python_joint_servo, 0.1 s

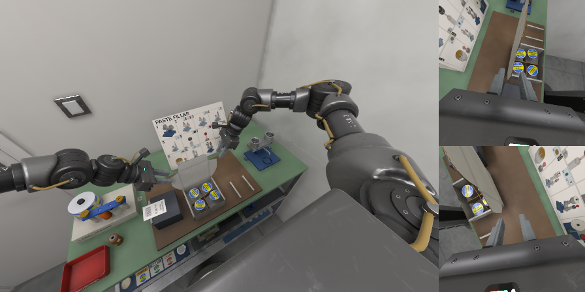R joints 89 50 -101 99 -57 11 -118, 542 -267 185, 7 43 -90, 98 -19 -2, 33. L joints 95 23 -120 103 -18 7 -98, 511 -7 198, 1 -69 -72, -100 -2 1, 30. Torso joints 863. Base. Camera 122 -39 712, 62 -33 -71, -47 -88 0
right.servo_j([1.561, 0.870, -1.760, 1.720, -0.995, 0.199, -2.064])
right.gripper.move(0.033)
left.servo_j([1.665, 0.402, -2.103, 1.794, -0.312, 0.118, -1.715])
left.gripper.move(0.030)
torso.move(0.863)
base.move(0.000, 0.000, 0.000)

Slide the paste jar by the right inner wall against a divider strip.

right.servo_j([1.575, 0.792, -1.773, 1.585, -1.001, 0.313, -2.239])
left.servo_j([1.666, 0.402, -2.102, 1.795, -0.313, 0.116, -1.714])
